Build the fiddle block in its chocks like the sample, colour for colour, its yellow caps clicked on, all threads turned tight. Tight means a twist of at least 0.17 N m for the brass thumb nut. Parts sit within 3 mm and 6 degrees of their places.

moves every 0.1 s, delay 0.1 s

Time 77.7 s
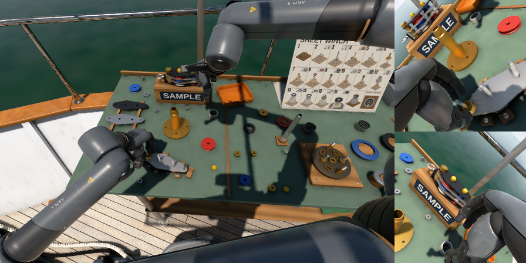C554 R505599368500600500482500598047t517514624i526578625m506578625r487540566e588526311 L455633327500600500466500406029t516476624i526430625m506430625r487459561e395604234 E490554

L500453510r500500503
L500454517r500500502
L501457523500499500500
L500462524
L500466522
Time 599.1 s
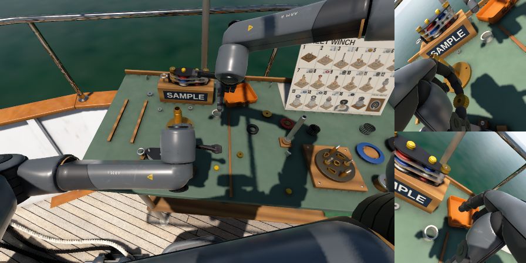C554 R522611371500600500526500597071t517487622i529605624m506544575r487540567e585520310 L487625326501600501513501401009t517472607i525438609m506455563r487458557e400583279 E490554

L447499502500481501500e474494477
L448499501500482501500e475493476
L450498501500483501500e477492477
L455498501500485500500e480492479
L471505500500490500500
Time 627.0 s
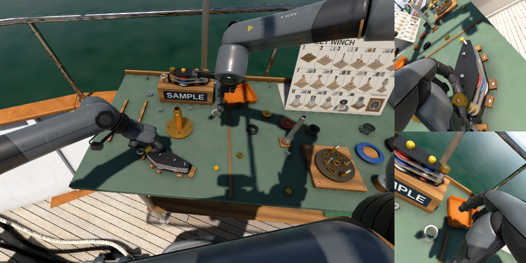C554 R522611371500600500526500597071t517487622i529605624m506544575r487540567e584520310 L459636329500600500400500498008t517471607i525437609m506456565r487459558e381568263 E490554

L499498502500480500500t499502500i500500499
L497500501500464501500t499503500i500499499
L497501501501456501500i500498499
L498501500502454500500
L500501499502455500500e498523474
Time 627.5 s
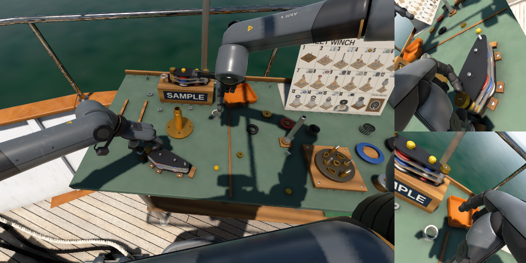C554 R522611371500600500526500597071t517487622i529605624m506544575r487540567e584520311 L458636330499600499408499460013t516475607i526434609m506456567r487459559e377567257 E490554

L501501499501454500500
L501501499501453500500t501500499i500499500m500500501r500500501
L500501499502452501500t501500500m500500504r500501504
L500501499502452501500m500500506r500500505
L500500499502452501500i500499501m500500505r500500505
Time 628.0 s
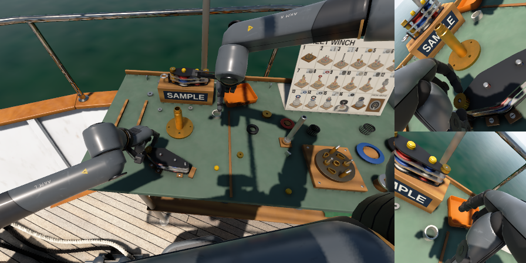C554 R522611371500600500526500597071t517487622i529605624m506544575r487540567e585520311 L457635330501600499471499404014t517475607i526433608m506456568r487460561e381583247 E490554

L500500499502453502500m500500504r500500504
L501500498501453502500t501497499i500502499m500500501r500500501e538535517
L501500498501454501500t501494498i499506497m500500498r500499498
L501499499501462502500t502488496i499511495m500500497r500500497
L501499499500474502500t502488496i499509496m500500497r500500497
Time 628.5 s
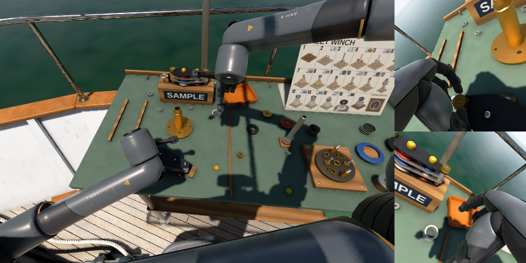C554 R522611371500600500526500597071t517487622i529605624m506544575r487540567e585520311 L457635329501600501554500416012t517474607i526435608m506456573r487460565e399603252 E490554

L500499500499496501500t503483493i499512494m500500497r500500497
L500500502499518500500m500500497r500500497e482488496
L499501502499535500500t504481492i499515493m500500497r500500497
L499502502498544500500i499516492m500500497r500500497
L499502502498548500500m500500497e460466485
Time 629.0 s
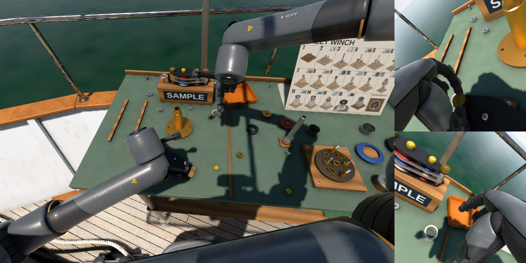C554 R522611371500600500526500597071t517487622i529605624m506544575r487540567e584520311 L457635330501600501551501414008t516471607i525437608m506456568r487460560e398602252 E490554

L500502502498548500500m500500497r500499498
L500502502498548500500
L500502502498548500500
L500502502498548499500m500499499r500499499e480456508
L500501502498548499500
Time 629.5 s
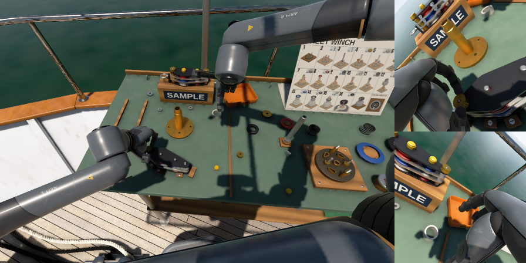C554 R522611371500600500526500597071t517487622i529605624m506544575r487540567e585520311 L458635330500600500466500406008t516471608i525438607m506456564r487459558e381583247 E490554

L499500502499547500500
L499500502499545500500
L499500501499545500500t503483492i499514493
L499499500499545500500t502487494i499511495
L500499500499540500500t501495498i500505498
